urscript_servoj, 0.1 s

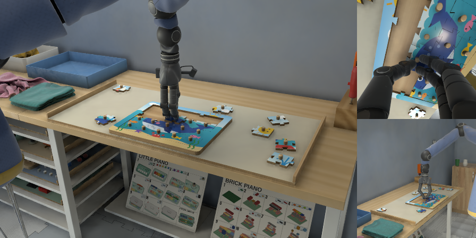R joints 112 26 -126 110 -59 9 -38, 711 -110 51, 0 0 -100, -88 -48 0, 1, tips 0 -12 176, 15 15 178, -15 8 177. Torso joints 604. Camera -133 -891 570, 67 60 -43, 65 -76 -4
servoj([1.9511, 0.4508, -2.2034, 1.9256, -1.0333, 0.1656, -0.6623])
rq_move(254)
set_thumb([0.000, -0.012, 0.176])
set_index([0.015, 0.015, 0.178])
set_middle([-0.015, 0.008, 0.177])
set_torso([0.604])

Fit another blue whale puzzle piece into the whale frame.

servoj([1.9441, 0.4505, -2.2051, 1.9240, -1.0306, 0.1587, -0.6637])
rq_move(255)
set_thumb([0.000, -0.010, 0.176])
set_index([0.015, 0.012, 0.177])
